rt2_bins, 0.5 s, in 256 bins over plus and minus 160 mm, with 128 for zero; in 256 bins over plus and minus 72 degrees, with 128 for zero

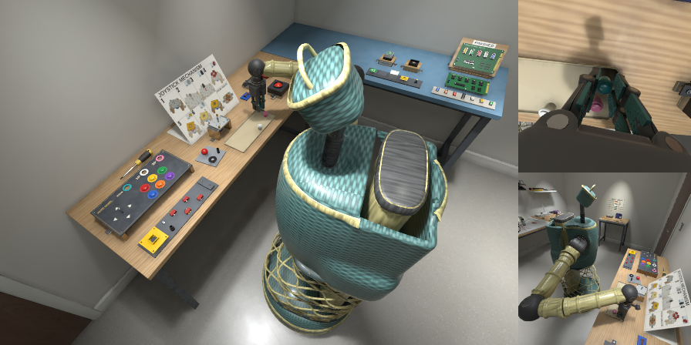R 523 -581 49, 0 1 -100, -36 -93 -1, 24. Base. Camera 28 513 980, 27 -55 -79, -93 -37 -5

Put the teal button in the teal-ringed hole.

0 146 163 202 128 129 136 255 128 128 128
